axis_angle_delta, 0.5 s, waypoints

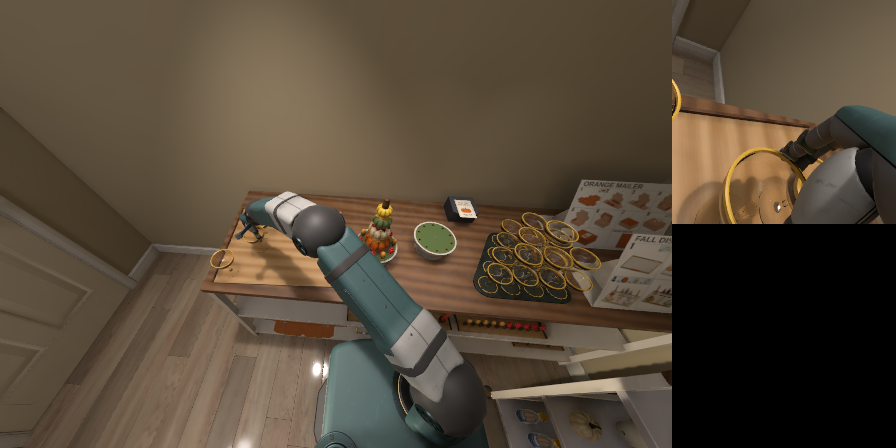R 527 564 142, 0 0 -100, 65 76 0, 76, tips 15 3 125, 21 96 127, 4 93 125. Base. Camera 16 181 858, 63 6 -77, 10 -100 0

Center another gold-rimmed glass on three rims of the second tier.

position: 3.3 -7.0 9.3; rotation: 0.02 0.02 -1.00 5.7; gripper: 6.2; thumb: 0.0 1.7 0.0; index: -0.1 -0.5 0.1; middle: 0.0 -0.8 -0.1
base: 0.0 0.0 0.0
